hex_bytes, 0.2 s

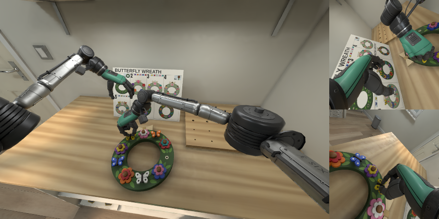R -168 421 332, 0 100 -1, -99 0 -13, 0, tips 16 34 123, 17 54 123, 7 44 68, -9 40 60, -21 40 54. L -223 304 484, 0 100 0, -100 0 -9, 78, tips 15 0 124, 21 -93 125, 4 -93 125, -12 -93 122, -27 -91 108. Base. Head 3 32. Camera 481, 0 63 78, 100 1 0

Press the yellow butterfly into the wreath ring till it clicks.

8077FC7C6800800800F327F97CF8097F384080D8018018227F480581E7FC802815800800800800800800303800800800800800800800800800800800800800800800800800800800800
